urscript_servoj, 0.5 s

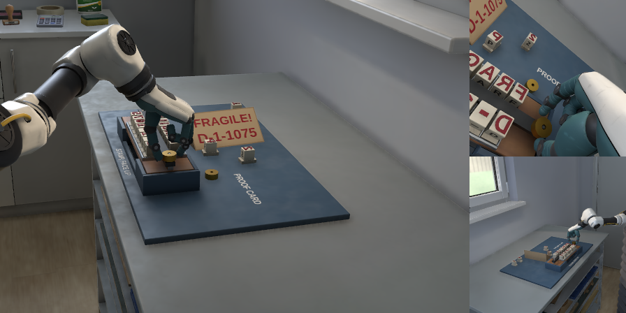R joints -19 38 125 4 -80 62, 345 -403 85, 0 0 -100, 77 -64 0, 16, tips 11 25 125, 22 67 125, 7 45 69, -10 42 61, -22 40 56. Torso joints 412. Base. Camera -491 -1035 548, 79 46 -41, 53 -85 5
servoj([-0.3400, 0.6656, 2.1778, 0.0615, -1.3908, 1.0734])
rq_move(211)
set_thumb([0.011, 0.025, 0.125])
set_index([0.022, 0.067, 0.125])
set_middle([0.007, 0.045, 0.069])
set_ring([-0.010, 0.042, 0.061])
set_little([-0.022, 0.040, 0.056])
set_torso([0.412])
set_base([0.000, 0.000, 0.0000])

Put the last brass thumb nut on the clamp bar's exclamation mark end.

servoj([-0.3439, 0.6731, 2.1814, 0.0653, -1.3907, 1.0799])
rq_move(177)
set_thumb([0.015, 0.016, 0.125])
set_index([0.015, 0.077, 0.125])
set_middle([0.007, 0.044, 0.074])
set_ring([-0.010, 0.042, 0.065])
set_little([-0.021, 0.039, 0.060])
set_base([0.000, 0.000, 0.0001])
